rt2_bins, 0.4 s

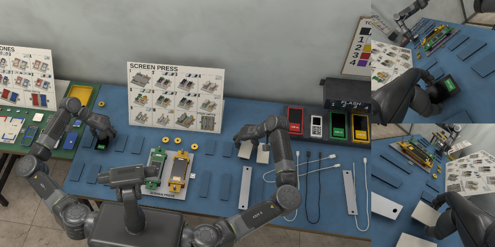R 557 -311 42, 1 2 -100, 12 99 2, 47, tips 15 15 125, 23 77 126, 6 77 125, -10 41 62, -21 40 57. L 516 311 37, 0 -2 -100, 0 100 -2, 52, tips 15 -11 125, 24 -78 125, 7 -78 125, -10 -40 63, -21 -39 57. Base. Camera -438 -334 1635, 55 15 -82, 19 -98 -6

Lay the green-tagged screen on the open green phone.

0 128 128 128 128 128 128 168 128 128 128 128 128 128 128 128 128 128 128 128 128 128 128 126 123 152 128 128 128 156 128 128 128 128 128 128 128 128 128 128 128 128 128 128 128 128 128 128
